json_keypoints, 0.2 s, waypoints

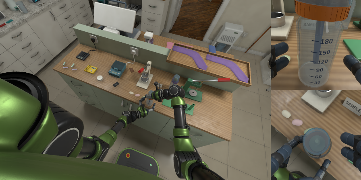R 556 64 188, 45 36 -82, 63 -77 1, 71, tips 0 -44 145, 12 44 147, -12 45 146. L 552 77 52, 96 -18 -23, -18 -98 0, 80, tips 0 50 145, 12 -47 146, -12 -48 146. Base. Camera 100 25 948, 49 19 -85, 35 -94 0
{"right": {"points": [502.8, 21.3, 286.3, 527.4, 99.4, 187.4, 585.4, 28.9, 188.3], "thumb": [0.0, -44.2, 145.0], "index": [11.5, 43.6, 146.9], "middle": [-11.5, 44.7, 146.5]}, "left": {"points": [437.3, 97.8, 79.3, 543.3, 27.4, 52.4, 561.3, 125.9, 52.1], "thumb": [0.0, 49.7, 145.1], "index": [11.5, -47.5, 146.4], "middle": [-11.5, -47.6, 146.1]}, "base": [0.0, 0.0, 0.000]}

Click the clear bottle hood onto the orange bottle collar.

{"right": {"points": [475.6, 3.5, 316.8, 498.3, 83.7, 217.8, 559.8, 8.9, 218.7], "thumb": [0.0, -47.5, 145.0], "index": [11.5, 45.8, 146.7], "middle": [-11.5, 46.6, 146.3]}, "left": {"points": [400.4, 104.3, 110.3, 502.1, 30.8, 70.8, 521.5, 136.9, 70.6], "thumb": [0.0, 53.5, 144.9], "index": [11.5, -51.4, 146.1], "middle": [-11.5, -51.5, 145.9]}, "base": [0.0, -0.1, 0.000]}
